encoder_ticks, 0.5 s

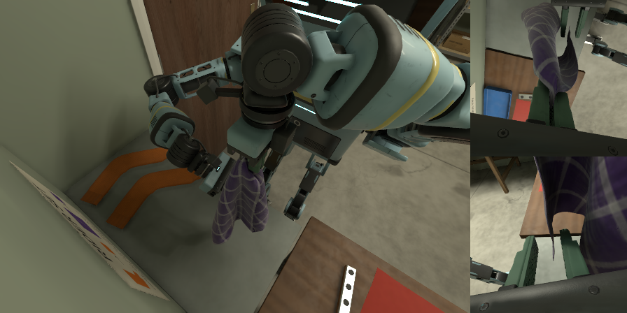R joints 98 42 -75 109 -54 49 -53, 434 -9 1043, -18 88 -44, 98 21 1, 28. L joints 160 6 -106 62 -45 104 -34, 482 30 1282, 0 1 -100, -100 -2 0, 2. Torso joints 431. Base. Camera 694 129 1617, -48 -34 -81, -59 81 2
3163,2531,1195,3289,1432,2610,1450,28,3866,2112,842,2749,1531,3228,1657,2,431,0,0,2048

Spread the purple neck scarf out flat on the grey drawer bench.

3163,2530,1195,3289,1432,2610,1450,19,3866,2111,842,2748,1531,3228,1657,0,431,0,0,2048
